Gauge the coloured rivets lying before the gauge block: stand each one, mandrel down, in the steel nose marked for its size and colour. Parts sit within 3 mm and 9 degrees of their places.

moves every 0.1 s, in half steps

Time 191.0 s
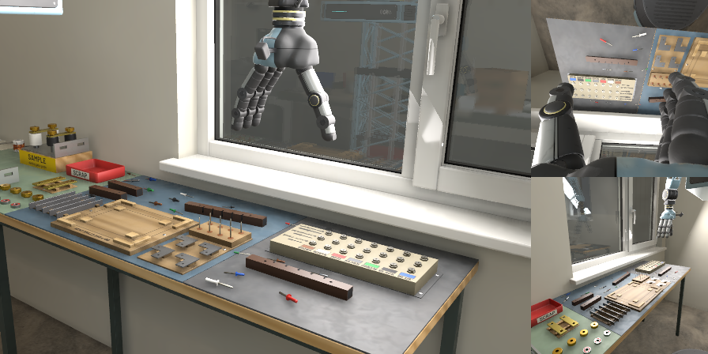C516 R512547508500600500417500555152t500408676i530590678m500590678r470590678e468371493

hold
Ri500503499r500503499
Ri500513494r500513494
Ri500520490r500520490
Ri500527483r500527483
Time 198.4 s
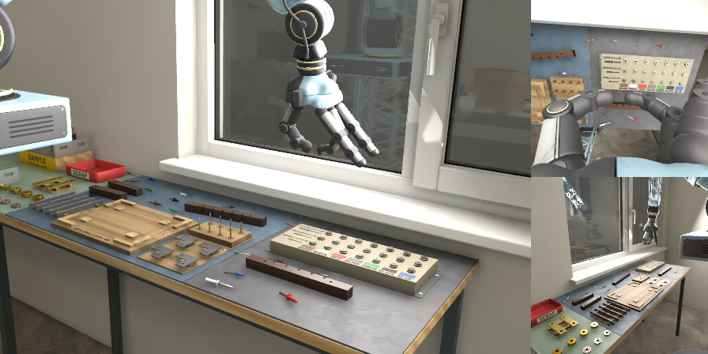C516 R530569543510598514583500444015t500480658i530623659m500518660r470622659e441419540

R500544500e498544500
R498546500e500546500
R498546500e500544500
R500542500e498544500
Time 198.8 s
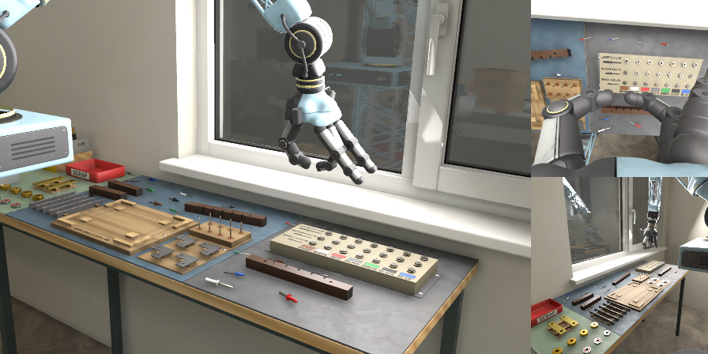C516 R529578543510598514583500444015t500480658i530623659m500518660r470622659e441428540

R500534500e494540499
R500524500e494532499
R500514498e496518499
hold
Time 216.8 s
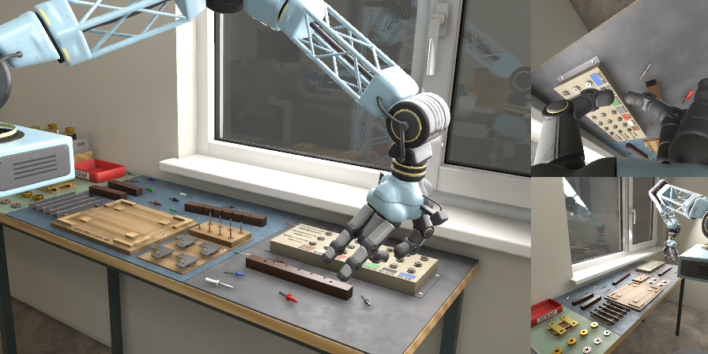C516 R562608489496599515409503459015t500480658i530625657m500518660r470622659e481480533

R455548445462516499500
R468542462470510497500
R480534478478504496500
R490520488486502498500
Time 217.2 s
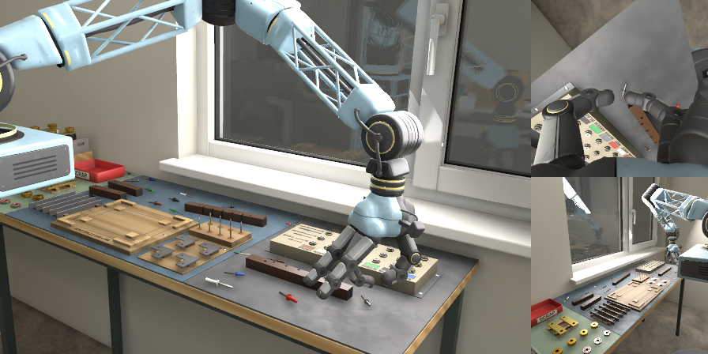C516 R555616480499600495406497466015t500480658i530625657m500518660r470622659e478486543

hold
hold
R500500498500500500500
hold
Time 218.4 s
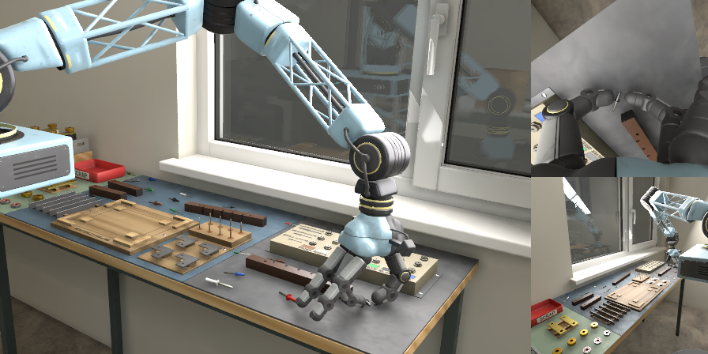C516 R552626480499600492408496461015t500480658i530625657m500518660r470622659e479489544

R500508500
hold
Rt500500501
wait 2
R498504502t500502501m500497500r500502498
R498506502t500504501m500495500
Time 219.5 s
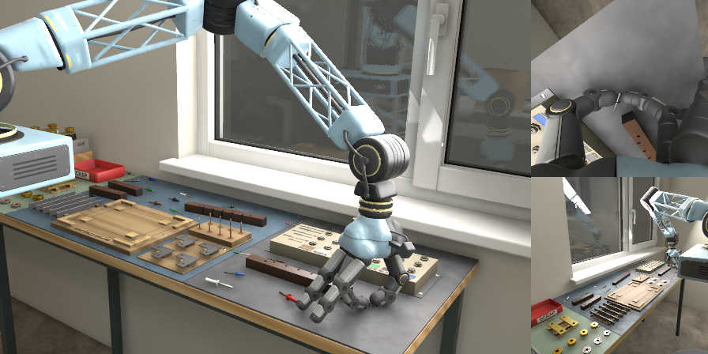C516 R552626480500600493408497461003t500484657i530625657m500511660r470621660e479490544

Rt500503500m500495500
Rt500504500
hold
Rt500499500i500499501m500498499
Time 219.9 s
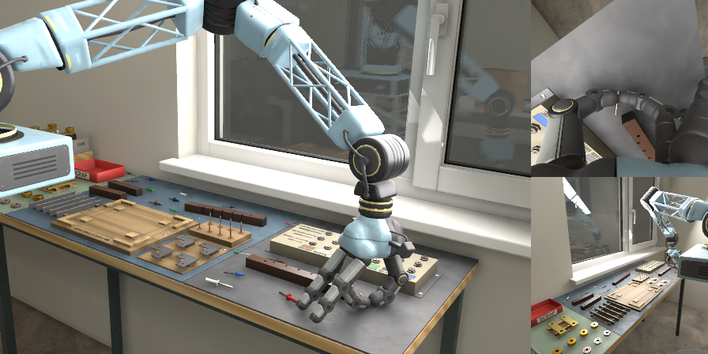C516 R552626480500600493408497461000t500487657i530625657m500508660r470621660e479490544

Rt500501499i500495504m500495497r500501499
R498502500i500493506r500498502
R498496500i500492506r500497503e499504504
R498488500i500492506r500497502e497500506
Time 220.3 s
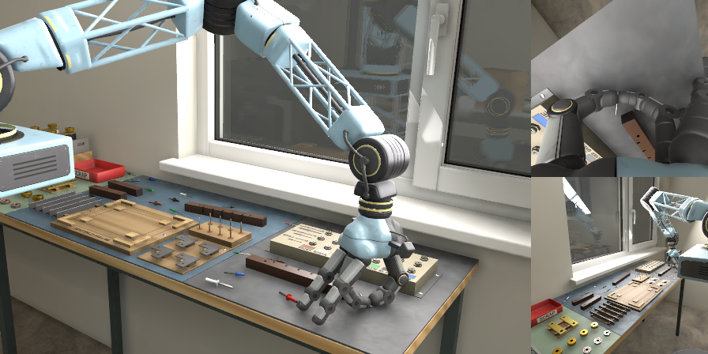C516 R552626480499600493408497461000t500486657i530618662m500507660r470619662e479490545

R500478500500498500500t500503499i500492506m500495498r500497502
R500472502i500492505m500495497r500497502
R500480500t500504498i500492505m500494497r500499501
Rt500505497i500492505m500493496r500499500
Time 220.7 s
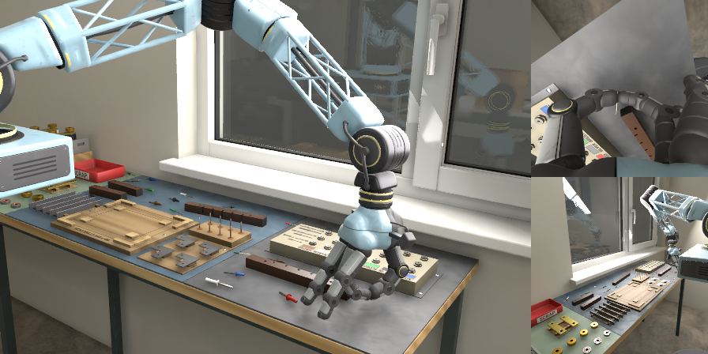C516 R552622480500600493408497460000t500486658i530608669m500507660r470610669e478487545

Ri500492505r500499500
Ri500492505r500498501
Ri500493503r500493504
R494494497497500495500i500495502r500492505
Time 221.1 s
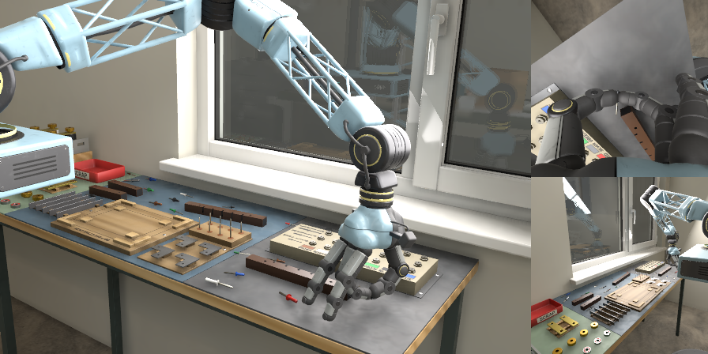C516 R552622480499600493408497460000t500486658i530599675m500507660r470607670e478487545

R486482489492496488500
R480470496485488481500i500498501r500495503
R487462514478478476500
R497462538471468470500
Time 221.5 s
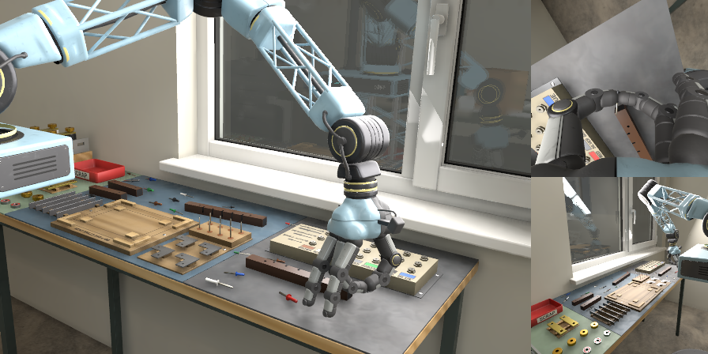C516 R550618479509599486411502455000t500486658i530596676m500507660r470601674e471480551

R506462558467462468500
R508468556471464470500
R507478542479474480500e459466523
R506488525486484487500e478478508
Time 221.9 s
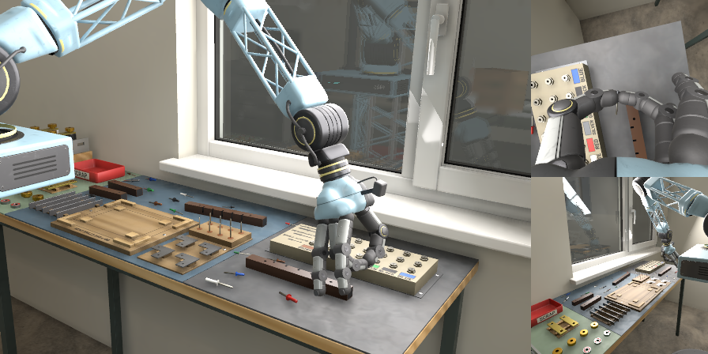C516 R551610489535589472426508433000t500486658i530595676m500507660r470600675e459469559

R506494523489488492500
R506494523492488490500
R504494521491490492500
R501494514491490492500e509450441
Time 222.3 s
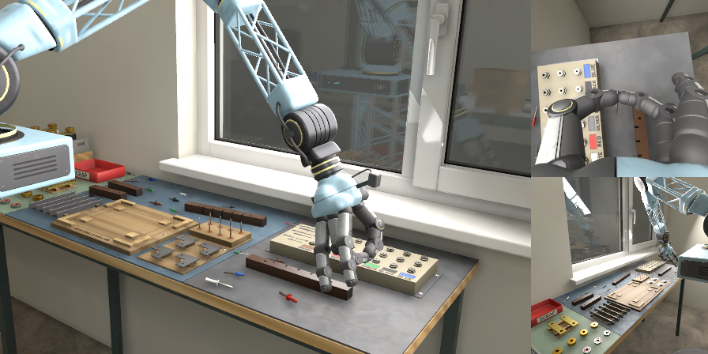C516 R553609493543585470432508427000t500486658i530595676m500507660r470600675e457464556

R504494525489488492500e517440414
R514486535485480483500e519438408
R522482557482470476500e509466447
R528484582475460471500e506488477
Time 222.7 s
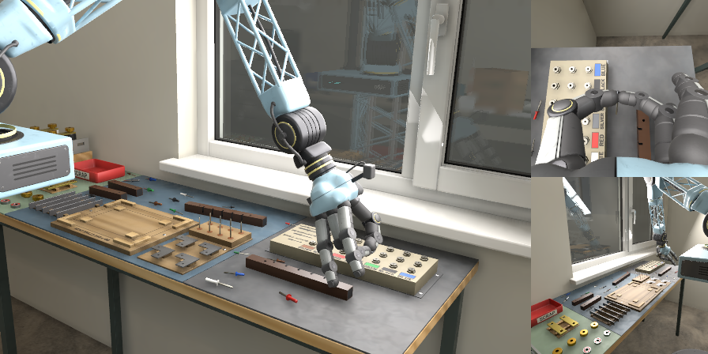C516 R555607499553578467442505419000t500486658i530595676m500507660r470599675e460455543

R534482591472456464500e505512505
R537488590472458463500
R534498583474462465500
R530506568479470470500
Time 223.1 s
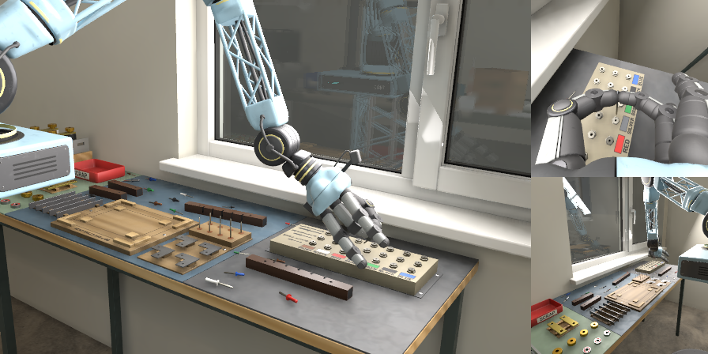C516 R562603517578556473468499405000t500486658i530595676m500507660r470599675e461460548

R525512551486478475500
R518510534491486482500
R509506516
hold
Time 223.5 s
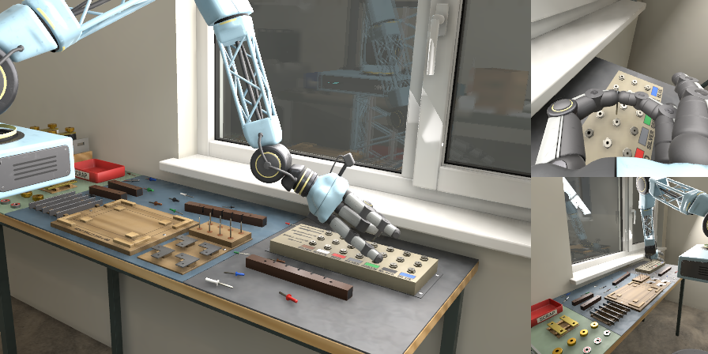C516 R566605525587544478478495402000t500486658i530595676m500507660r470599675e462468553

hold
hold
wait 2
R500500498
R500502498
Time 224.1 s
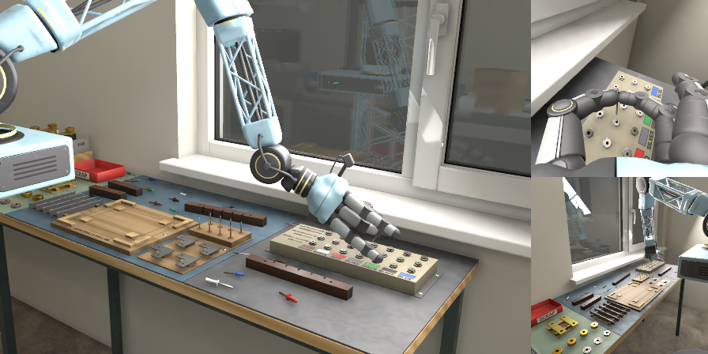C516 R566605525587544478478495403000t500486658i530595676m500507660r470599675e463468553

hold
hold
hold
R489502502501500504500
R481504503501500508500
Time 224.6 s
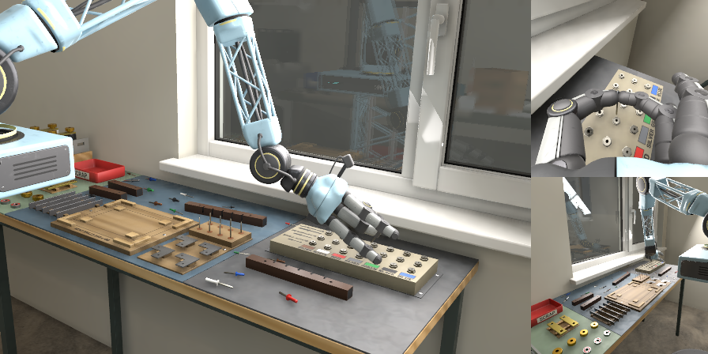C516 R565606525586545479478495402000t500486658i530595676m500507660r470599675e463468553

R486506501501500508500
R498510502
R504512501
R502510498
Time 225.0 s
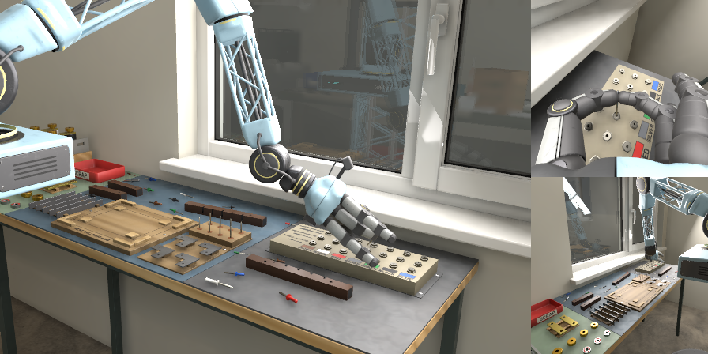C516 R564608525585548478479494402000t500486658i530595676m500507660r470599675e463467553

R500506498
R500506498
R498506502
R493504503
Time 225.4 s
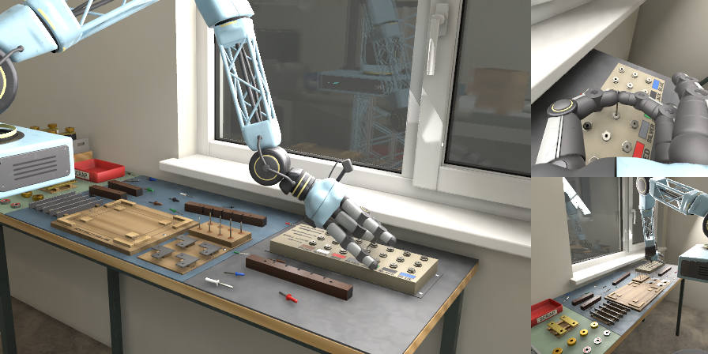C516 R564609525585548479479494402000t500486658i530595676m500507660r470599675e463469553

R489502502
R486498501
R483496503m500494497
R483496503
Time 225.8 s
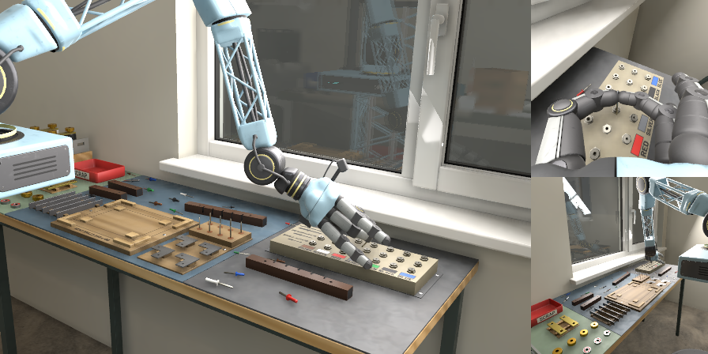C516 R561609525585548479479495402000t500486658i530595676m500507660r470599675e462468553

R483498503
R486500501
R490500500
hold
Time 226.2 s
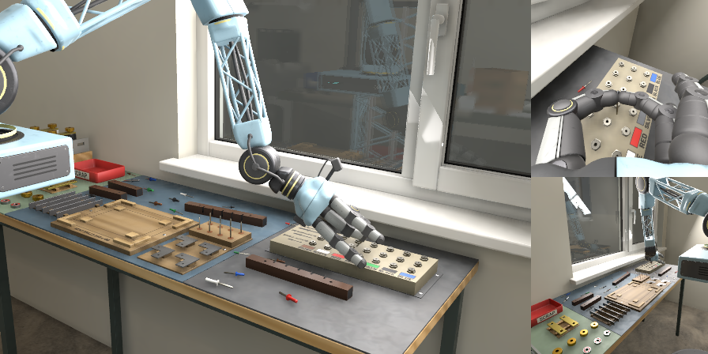C516 R559609526585548479479494402000t500486657i530595676m500507660r470599675e461467554

R500500500
hold
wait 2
R514486499495500493500
R531476499492498488500
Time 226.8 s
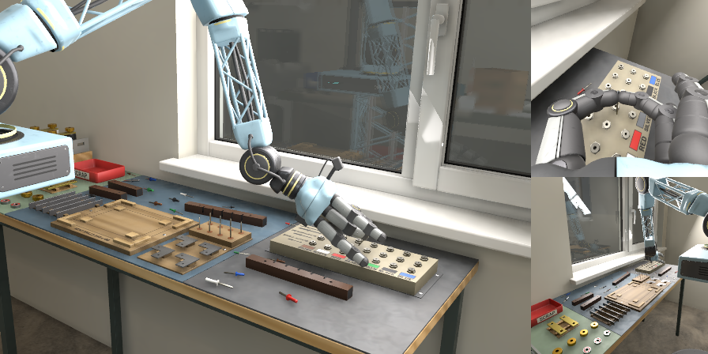C516 R561607525586545478478493403000t500486657i530595676m500507660r470599675e461467554

R539482499490498486500e500528524
R535496498490498486500e505540527
R520504500e505532519
R508502499497500495500e503514507
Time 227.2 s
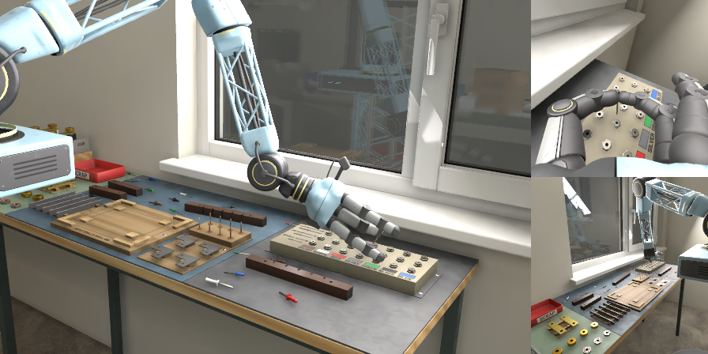C516 R567606526590538477479490403000t500486657i530595676m500507660r470599675e462473559

hold
hold
hold
hold
R487506504
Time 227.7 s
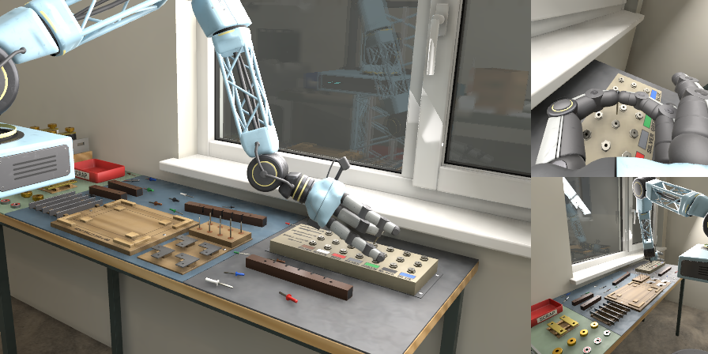C516 R566606525590537476479489403000t500486657i530595676m500507660r470599675e462474559

R477512504
R479514502
R494512499
R502510498
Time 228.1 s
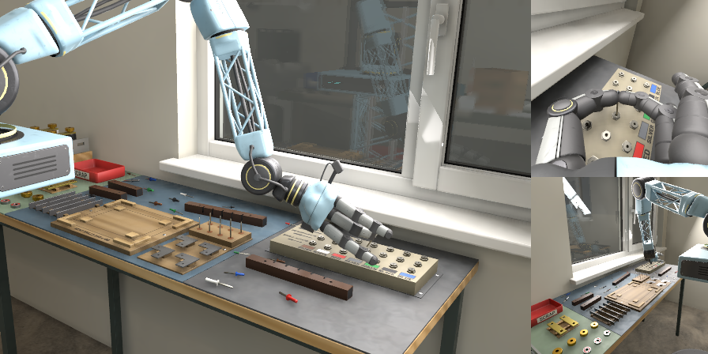C516 R563608526590537476479489403000t500486657i530595676m500507660r470599675e462475560

R504508499
R502508498
R502510498
R500508500
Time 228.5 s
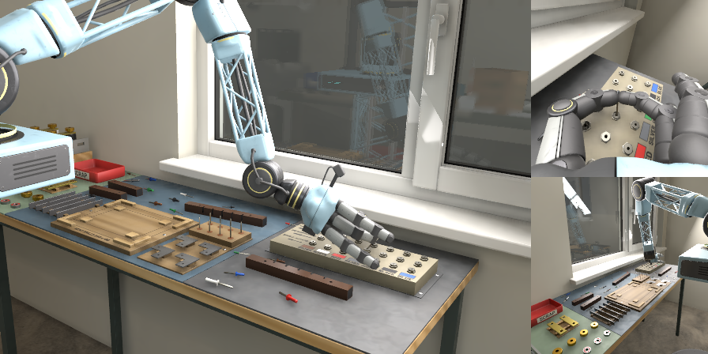C516 R564610525590537476479489403000t500486657i530595676m500507660r470599675e463477560

R496504501
R487502502t500505497m500492496
R484500501
R482496501
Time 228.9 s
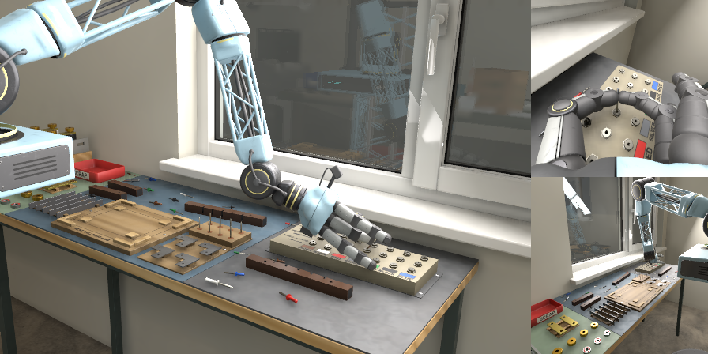C516 R562610526590537476479490403000t500486658i530595676m500507660r470599675e462477560

R482498501
R484500501t500506497
R486502500
R490500498
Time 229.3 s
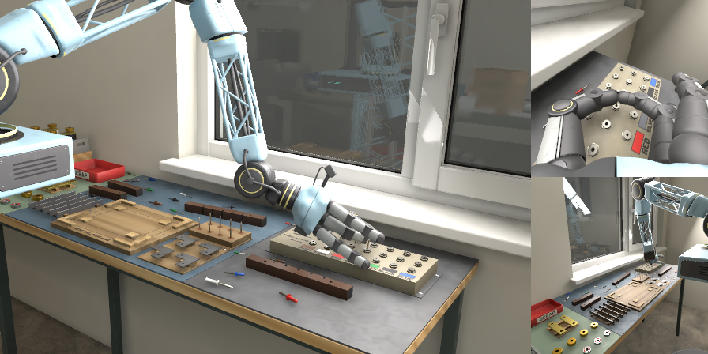C516 R560610526590537476479490403000t500486658i530595676m500506660r470599675e461476561

hold
hold
hold
R498506500
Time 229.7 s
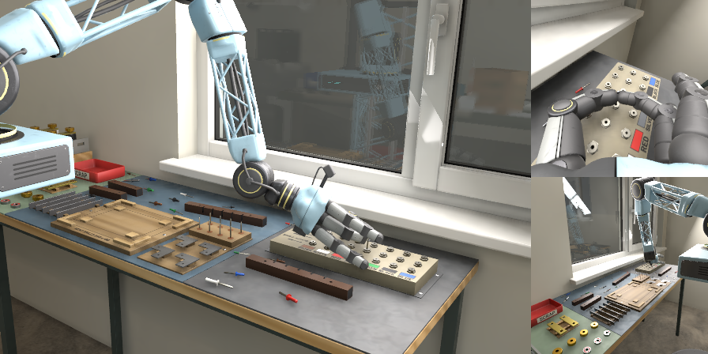C516 R559610526590537476479490403000t500486659i530595676m500506660r470599675e461476561

R498514500
R498518500
R500516500
R498510500
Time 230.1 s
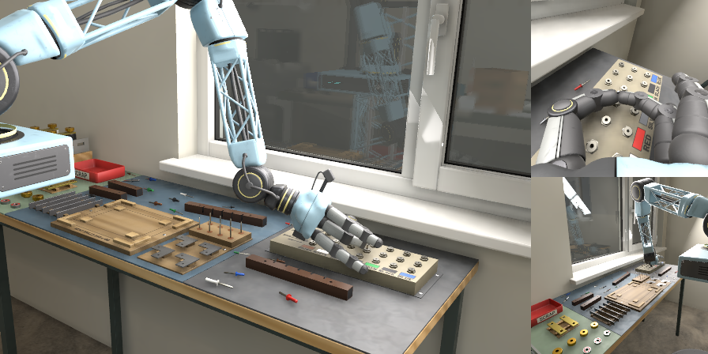C516 R559613526590537476479489403000t500486659i530595676m500506660r470599675e462479561

hold
hold
hold
R500500500t500504497m500497498
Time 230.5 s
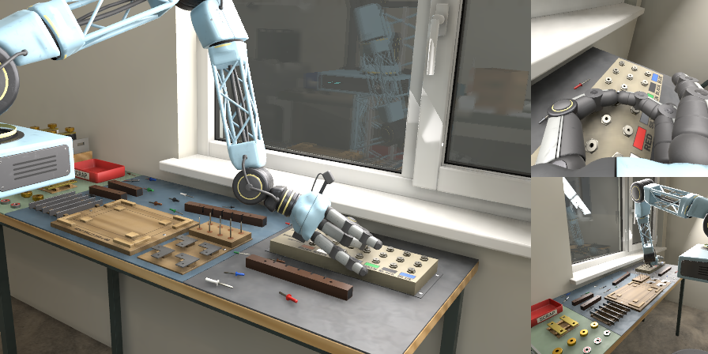C516 R559614526590537476479490403000t500486659i530595676m500506660r470599675e463479562

R500502500t500500499m500499500
Rt500499500m500501500
Rt500499500
Rt500498500m500502500
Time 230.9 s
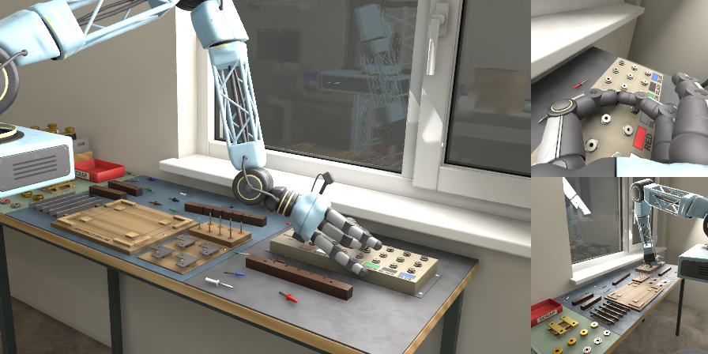C516 R559614526590537476479489403000t500485659i530595676m500507660r470599675e463479562

R500498500m500502500
R498490500t500496500i500514492m500507500r500512492
R498482502t500494500i500517491m500510500r500518488
R495468505t500496499i500517490m500508500r500519487
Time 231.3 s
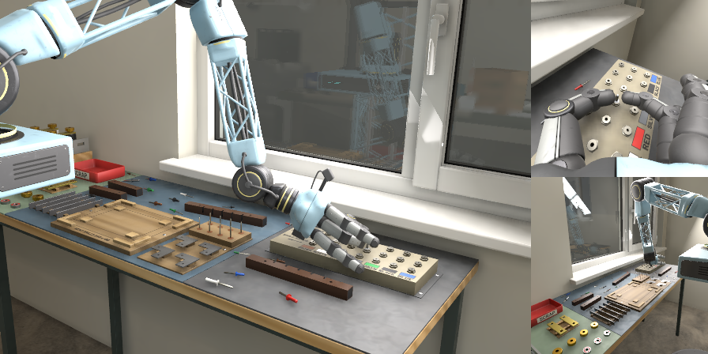C516 R558612526590537476479489403011t500480659i530609669m500515660r470613666e462478561

R495462505t500498499i500515490r500514490
R495472503i500513490r500508493
Rt500501500
R500500500i500505496r500503497
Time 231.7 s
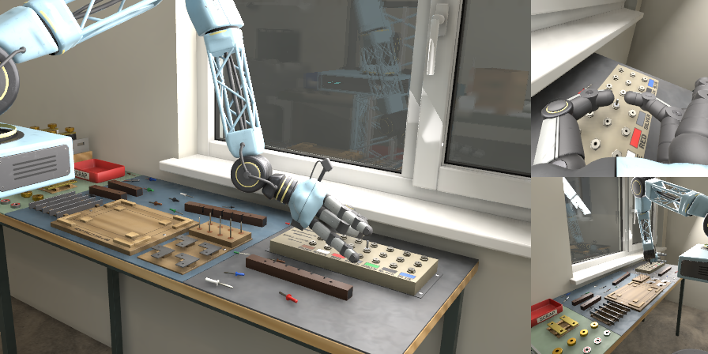C516 R558607527590537476479489403015t500480658i530623659m500518660r470620661e460473561

Rr500503497
Ri500501499r500503497
R498496502499498506500r500503497
R493490503495492515500r500503497
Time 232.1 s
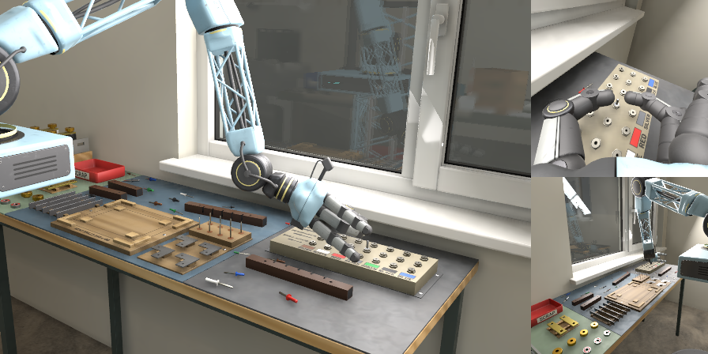C516 R557607527589539477480488403014t500480658i530624657m500518660r470618663e459472560

R487482506491486527500r500506494
R476480510487478536500
R466478518484470544500r500507494
R454480520479462549500
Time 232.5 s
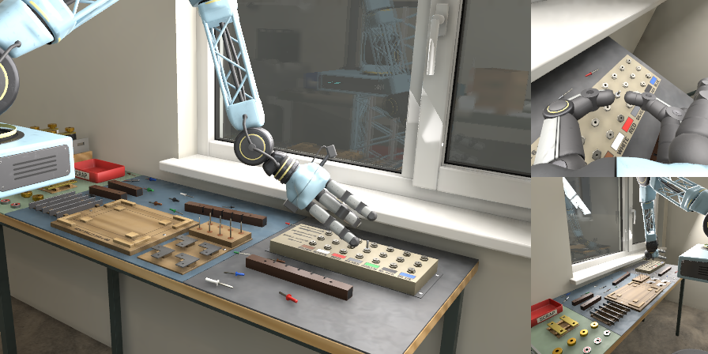C516 R552603530580559486501476403014t500480658i530624657m500518660r470621661e455458554

R449482525477456549500r500504497
R446484527477454547500r500503497
R448484529476450542500
R448486527477448541500
